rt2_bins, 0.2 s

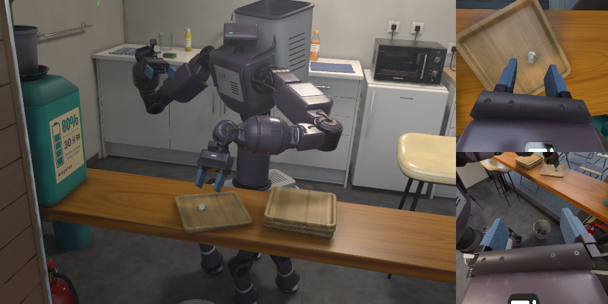R 461 -90 1166, -3 96 -29, 99 7 12, 94. L 610 560 971, 54 36 -77, 55 -84 -1, 51. Camera 1222 1597 1574, -51 -77 -38, -84 53 4

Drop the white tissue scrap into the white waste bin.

0 128 128 128 128 128 128 0 133 131 124 128 128 128 130
